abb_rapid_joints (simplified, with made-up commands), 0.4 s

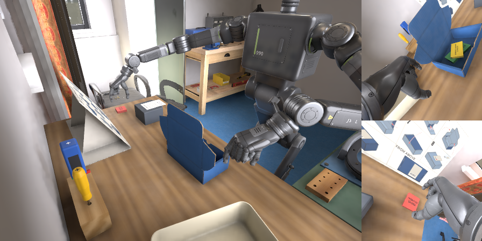R joints 58 57 -64 53 78 -42 0, 578 -538 79, 0 0 -100, 99 -11 0, 49, tips 15 3 124, 15 91 125, 6 43 74, -10 41 66, -21 40 59. L joints 34 56 -39 109 59 -54 6, 485 239 137, 12 -7 -99, -84 53 -14, 47, tips 15 -5 125, 15 -89 125, 7 -44 74, -10 -41 66, -22 -40 59. Torso joints 371. Base. Camera 897 515 553, -49 -70 -51, -82 58 0
T_ROB_R: MoveAbsJ [58.3,57.1,-63.8,53.4,77.6,-42.1,-0.2], v10, fine, tool0;
T_ROB_R: g_MoveTo 49.4;
T_ROB_R: Set_thumb [15.3,2.9,124.4];
T_ROB_R: Set_index [15.2,91.2,125.2];
T_ROB_R: Set_middle [6.5,43.4,74.3];
T_ROB_R: Set_ring [-10.3,40.6,66.2];
T_ROB_R: Set_little [-21.3,39.5,59.1];
T_ROB_L: MoveAbsJ [34.1,56.4,-39.1,108.8,59.3,-53.6,6.2], v10, fine, tool0;
T_ROB_L: g_MoveTo 46.8;
T_ROB_L: Set_thumb [14.6,-4.7,124.5];
T_ROB_L: Set_index [14.8,-89.0,125.4];
T_ROB_L: Set_middle [6.6,-43.9,74.0];
T_ROB_L: Set_ring [-9.6,-40.5,65.7];
T_ROB_L: Set_little [-21.6,-39.6,59.2];
Set_torso [370.6];
Set_base [0.0,0.0,0.0];

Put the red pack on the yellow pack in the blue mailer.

T_ROB_R: MoveAbsJ [56.5,55.3,-63.5,50.5,78.1,-39.8,-2.0], v50, fine, tool0;
T_ROB_R: g_MoveTo 49.2;
T_ROB_R: Set_thumb [15.3,3.1,124.4];
T_ROB_R: Set_index [15.2,91.0,125.2];
T_ROB_R: Set_middle [6.5,43.4,74.4];
T_ROB_R: Set_ring [-10.3,40.7,65.8];
T_ROB_R: Set_little [-21.0,39.5,59.1];
T_ROB_L: MoveAbsJ [34.2,56.3,-39.1,108.7,59.4,-53.6,6.2], v10, fine, tool0;
T_ROB_L: Set_thumb [14.5,-4.2,124.6];
T_ROB_L: Set_index [14.8,-89.7,125.4];
T_ROB_L: Set_middle [6.6,-43.8,73.4];
T_ROB_L: Set_ring [-9.6,-40.3,65.1];
T_ROB_L: Set_little [-21.4,-39.5,58.5];
